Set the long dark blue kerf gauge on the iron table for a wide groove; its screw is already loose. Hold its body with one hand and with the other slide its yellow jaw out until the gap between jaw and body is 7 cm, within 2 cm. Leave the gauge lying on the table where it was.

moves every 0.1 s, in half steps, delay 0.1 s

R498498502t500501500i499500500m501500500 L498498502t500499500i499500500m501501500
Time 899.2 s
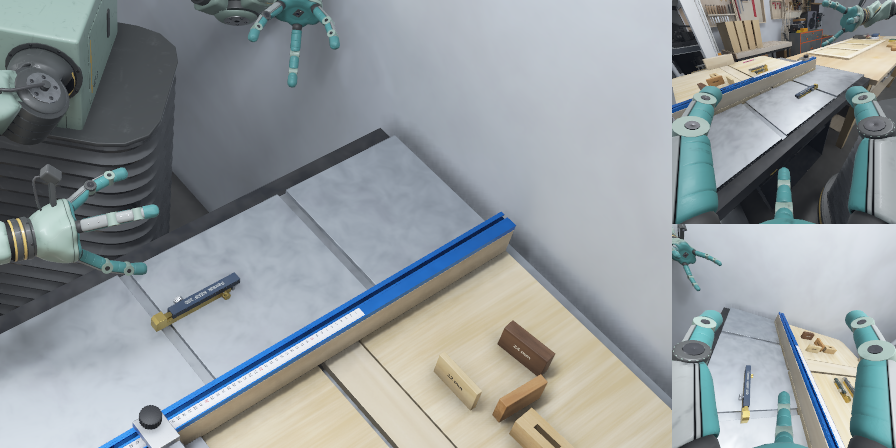C550 R470816510591508540540509409143t500418647i571541647m429541647e355795519 L526835630496520402410457495142t500582647i571459647m429459647e499879717

R498500502496498501500t500509500i492496500m508496500 L495500497502500500500t500491500i492505500m508505500
R500504502492496502500t500512500i490494500m510494500 L491506487504500499500t500488500i490506500m510506500
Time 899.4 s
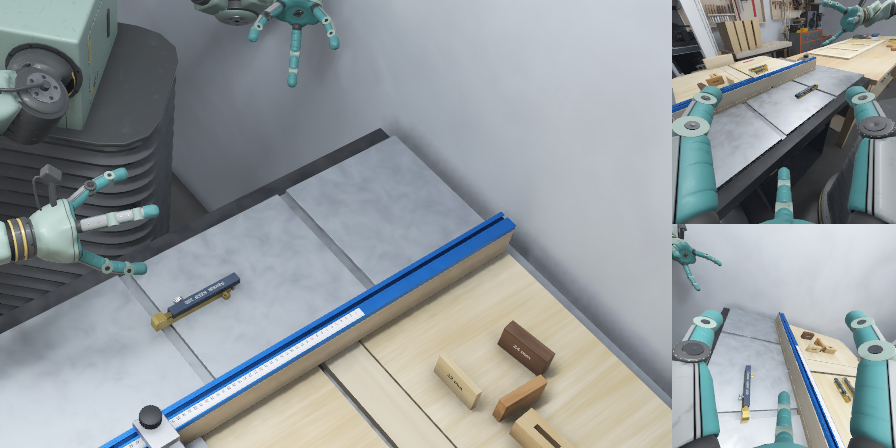C550 R470816510591508540540509409143t500419647i570540647m430540647e355795519 L526835630496520402410457495142t500581647i570459647m430460647e499879717

R502512502484490501500t500511500i491494500m509494500 L482516469510498500500t500489500i490506500m510505500
R504522501474482501500t500507499i491495499m509495499 L474526448518498500500t500492500i491505500m510505500
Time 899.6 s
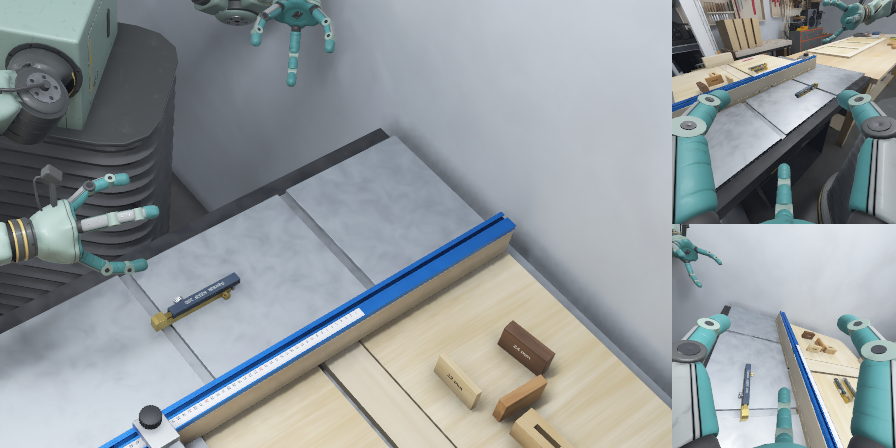C550 R470817510591510541541507409127t500429647i562536647m438536647e356795518 L526836628496522402410457494127t500572647i562464647m438464647e499879717

R506528501466476503500t500506500i491495500m509495500 L466530433525496501500t500494500i490506500m510505500
R506532501462474503500t500505500i491495500m509495500 L465532425527496501500t500495500i490505500m509506500
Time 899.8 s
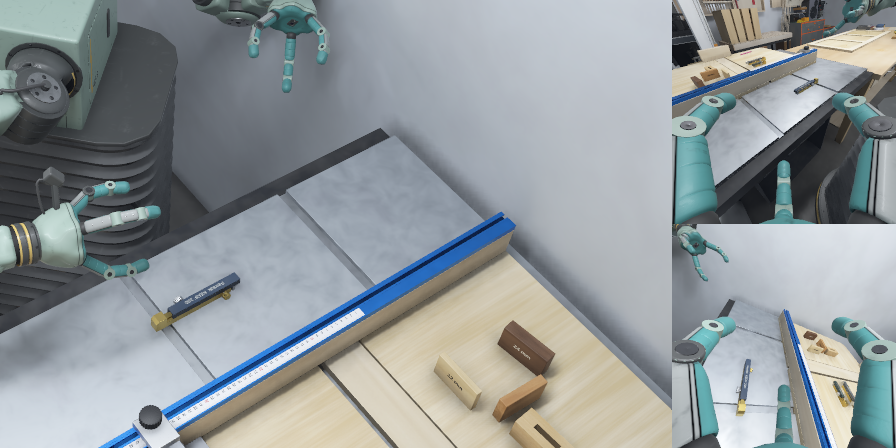C550 R471820510587515547548497412113t500434647i555532647m445532647e359795515 L523840622497529404410457490112t500566647i555468647m446468647e502878714

R506532501462476503500t500506500i490494500m510494500 L464530421527496501500t500495500i490505500m509506500e537474448
R507532503462476503500t500507500i490494500m510494500 L466528421527496501500t500493500i490506500m510506500e539472439
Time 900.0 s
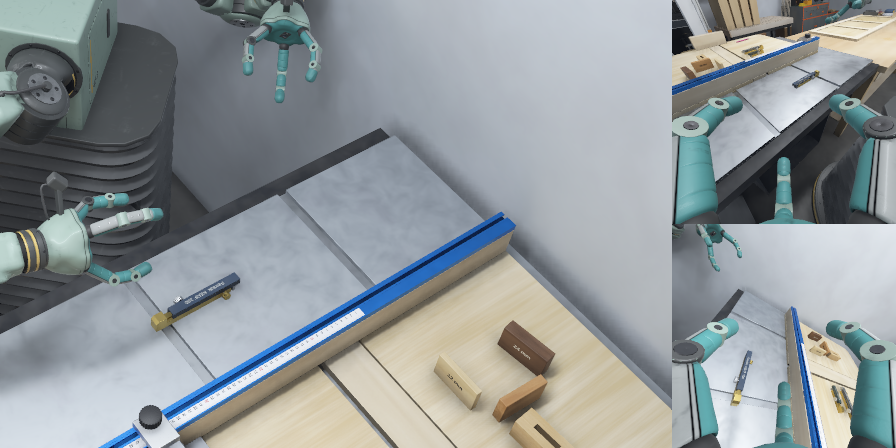C550 R471823510584520551553490416105t500437647i551530647m449530647e360795514 L521842616498535406410458486104t500563647i550471647m449471647e503876713

R507532503462476503500t500508500i490494500m510494500 L468524419527496501500t500492500i490506500m510506500
R507532503462474505500t500508500i490494500m510494500 L469522416527496501500t500491500i490506500m510506500
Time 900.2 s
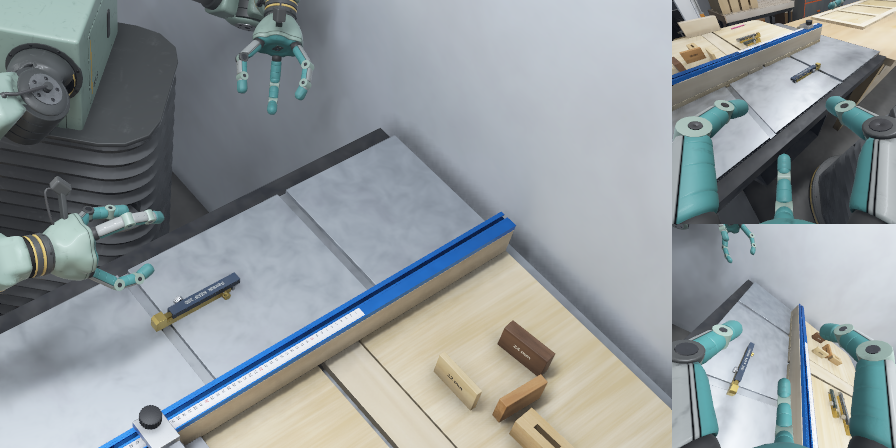C550 R472826510580527554559481422092t500441647i545526647m455526647e363794511 L518845609499543410411459482092t500559647i544474647m456474647e507874708

R507532503460474506500t500508500i490494500m510494500 L469520416527496501500t500491500i490506500m510506500
R507532503460474504500t500508500i490494500m510494500e534494477 L471520416527496501500t500492500i489506500m511506500
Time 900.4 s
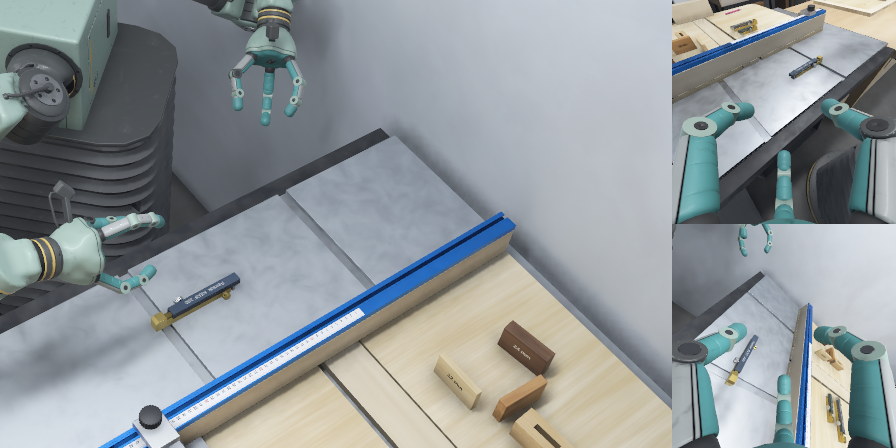C550 R472829510575534556565473429080t500446647i539522647m461522647e366794509 L516847602499550413411460478079t500553647i538478647m461478647e510871702

R507532503462476503500t500509500i489494500m511494500e531494480 L471518416527496501500t500491500i489506500m511506500
R507532503462476503500t500512500i490494500m510494500e531494480 L473518414527496501500t500488500i495503500m505503500
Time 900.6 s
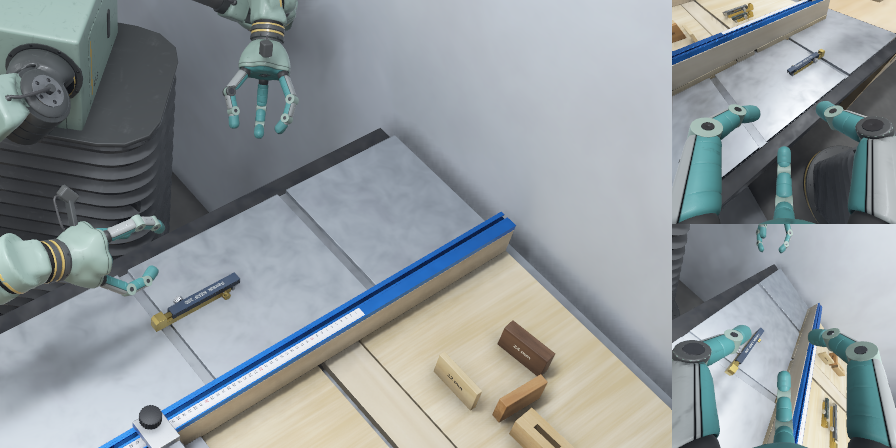C550 R473833511570542557571466438067t500452647i533519647m467519647e369792508 L513850594500557418412461473065t500548647i532481647m468482647e514866695

R507530503462476503500t500512500i495497500m505497500 L473516414527496501500t500488500i495503500m505503500
R505532503462474503500t500512500i496498500m504498500 L475518413527496501500t500487500e514450397
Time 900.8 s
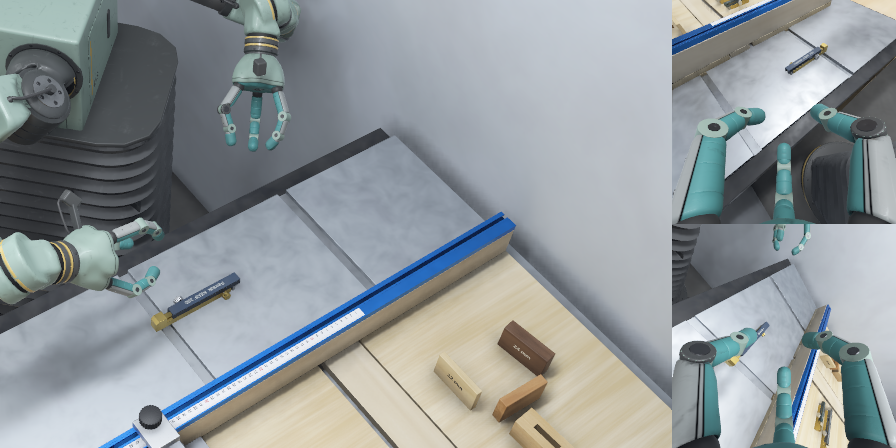C550 R474837510564551557576459451050t500461647i526515647m474515647e373791505 L511852585501565424412464468052t500538647i528484647m472484647e518859682

R505532503462474503500t500506500 L475520415527496501500t500495498i491505497m509505497
R505532505462476505500t500508497i487492495m513492495 L475522415525496501500t500486495i481511491m520511491
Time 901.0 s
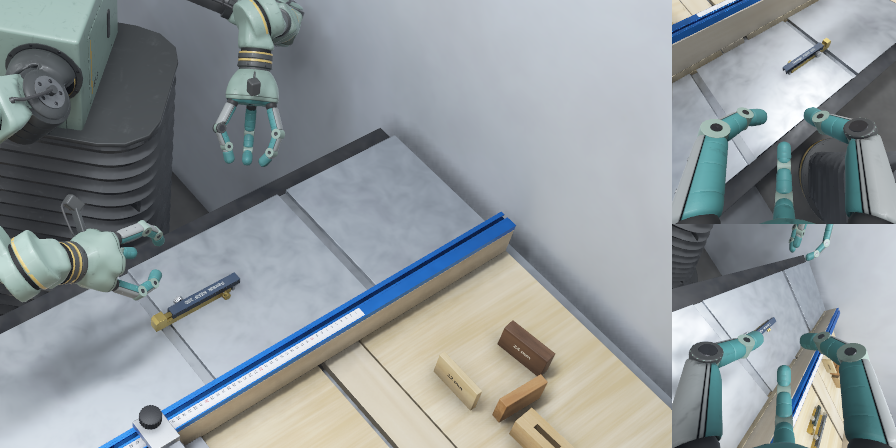C550 R474840510560558556580454462044t500467647i525514647m475514647e375790504 L509854577501571430413466464043t500532647i524486646m476486646e519854673

R505532505460476504500t500504500i499499500m501499500 L477522415525496501500t500498500i501500500m499499500
R505532505462476503500t500508498i492495497m508495497 L477526415527498501500
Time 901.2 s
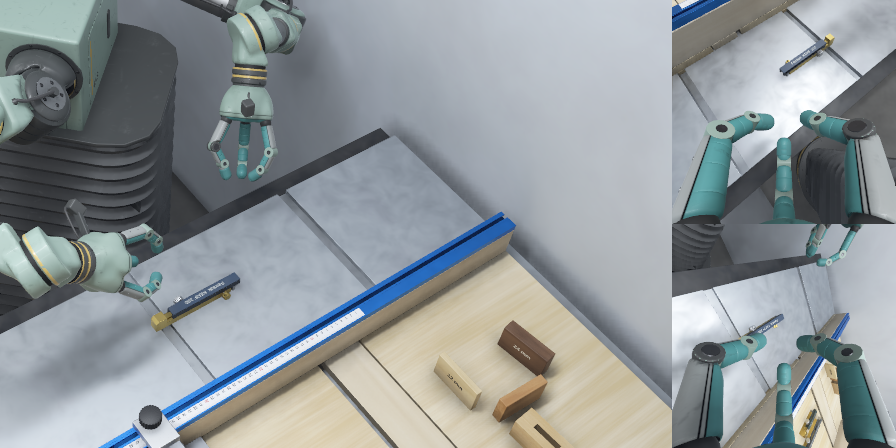C550 R475843511556563553583452470033t500470645i519511645m481511645e376789504 L507856571501575434413468462024t500526644i515491642m485491642e519852669

R505532503462474503500t500515495i485491492m515491492 L478532417527498501500e485442403
R503532504462474503500t500500501i505503501m495503501 L478538421527496501500e483436412
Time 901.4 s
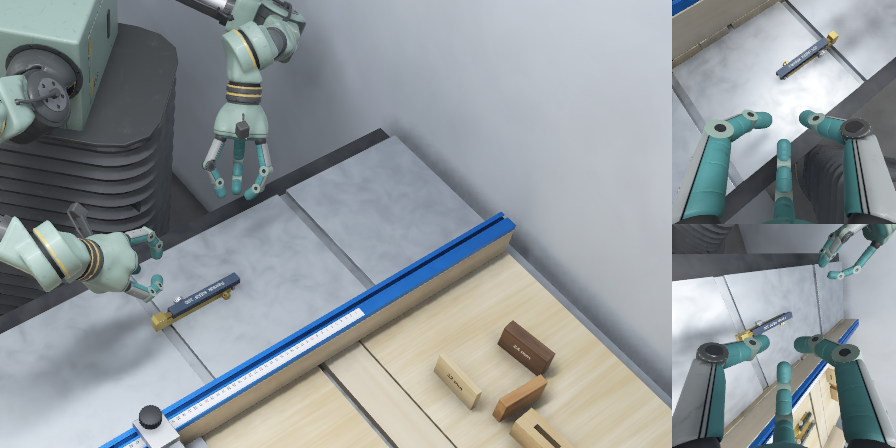C550 R475846511551570550585450483027t500475645i517510644m483510644e379787504 L506859564501581441414471458038t500529646i523487646m477487646e518848660

R503532506460476504500 L480542431525496501500e478446419
R503532506462476503500 L483544442522496500500e476458429
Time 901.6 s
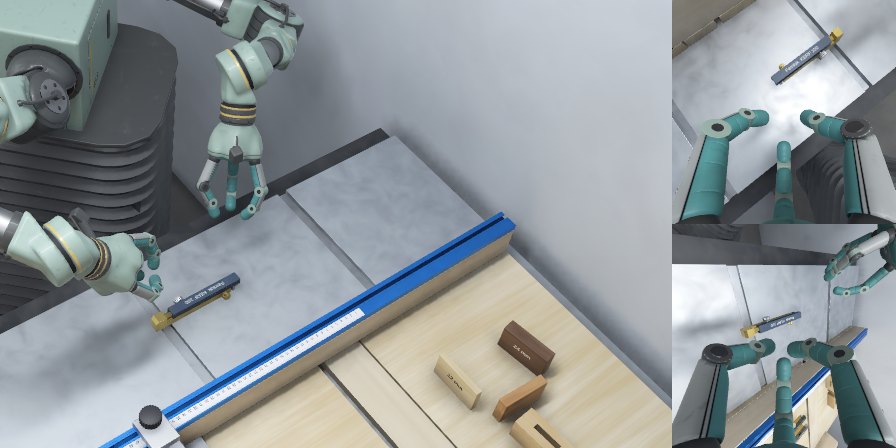C550 R475850511546578544587450498029t500475646i519511645m481511645e383785503 L504864555502586449415475454042t500530647i525486646m475485646e516840649

R503532506462476503500 L486538458516498501500e479470447
R503534506462474503500 L491530473510498500500e485480464
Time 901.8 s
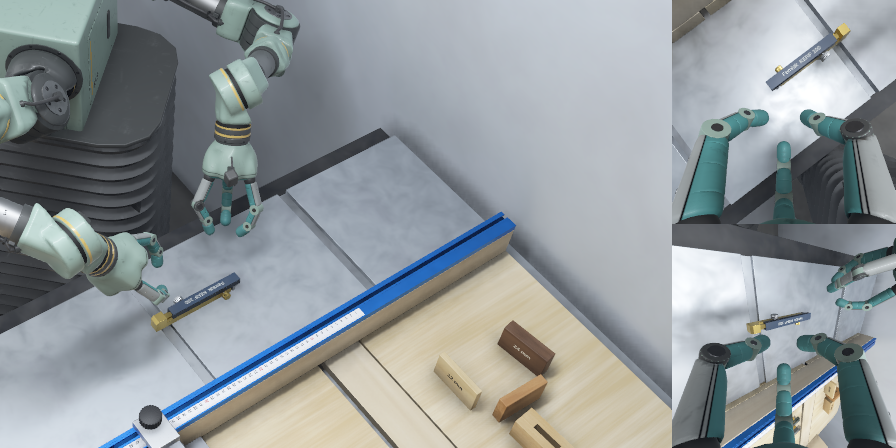C550 R476853511543582539587451507037t500473646i523513646m477513646e384783503 L503867552502589454415477453042t500530647i525486646m475485646e515838646

R503534506460476504500 L495516487506498501500
R503532506462476503500 L497506496
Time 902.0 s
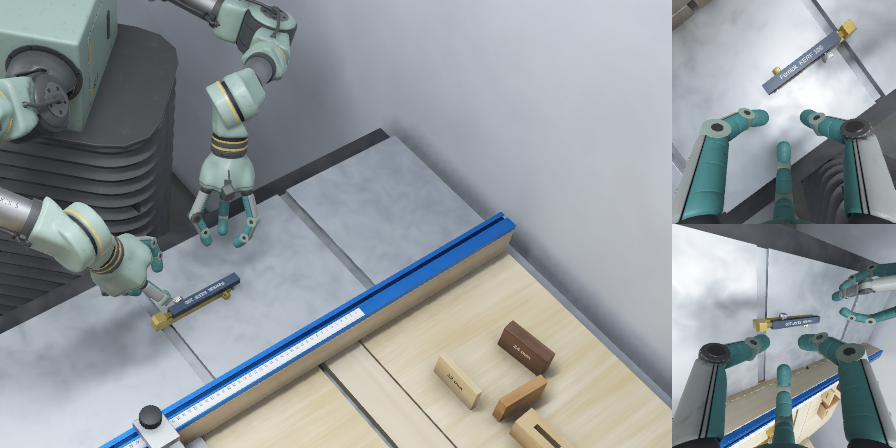C550 R476856511539586533586453520039t500473647i524513646m476513646e387781504 L502870549502590457415478451042t500530647i525486646m475485646e514836642

R501532506462476503500
R501532506462474503500e548466507
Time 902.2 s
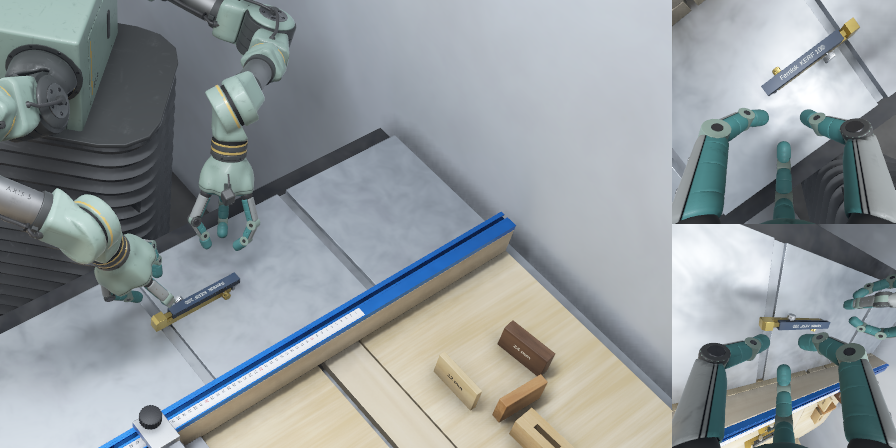C550 R476859511536590525585457531039t500473647i524514646m476514646e390778504 L502870549502591458416479451042t500530647i525486646m475485646e513835641

R501534506462474503500e555462510
R501536504462476503500e564458514
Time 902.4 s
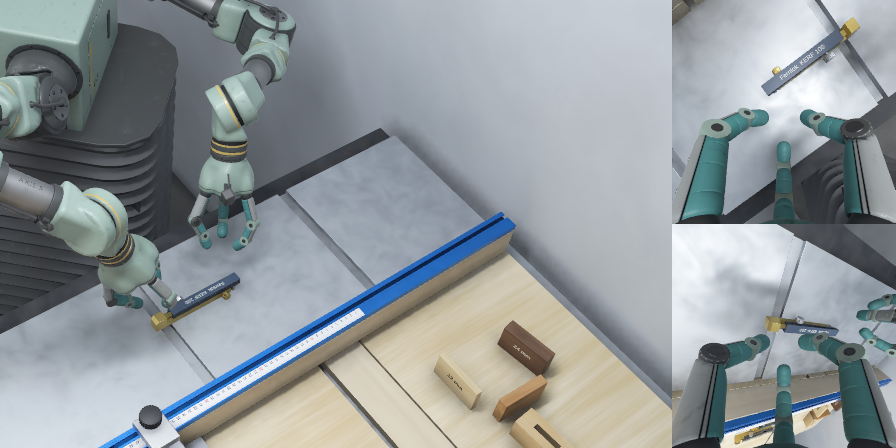C550 R476863511533593517582463543039t500473647i524514646m476514646e394774505 L502870549502590457416479451042t500530647i525486646m475485646e513835641

R501532504462478503500e571452521
R499530506466480503500e569460519
